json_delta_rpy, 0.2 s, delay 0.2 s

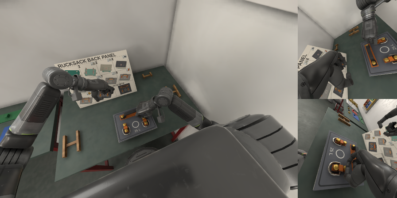R 309 -100 900, 0 0 -100, 41 91 0, 0, tips 17 39 105, 21 52 107, 6 45 61, -10 44 55, -22 42 50. L 443 62 1022, 0 0 -100, -29 96 0, 15, tips 17 -26 106, 17 -68 108, 7 -43 74, -10 -40 66, -21 -39 60. Base. Head -23 55. Camera 58 -28 1464, 53 -22 -82, -39 -92 0

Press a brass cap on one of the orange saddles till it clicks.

{"right": {"position": {"x": -0.3, "y": 0.3, "z": -8.5}, "thumb": {"thumb_x": 4.1, "thumb_y": 18.4, "thumb_z": -14.8}, "index": {"index_x": 3.4, "index_y": -16.6, "index_z": -14.4}}, "left": {"position": {"x": -0.7, "y": 0.1, "z": 0.3}}}
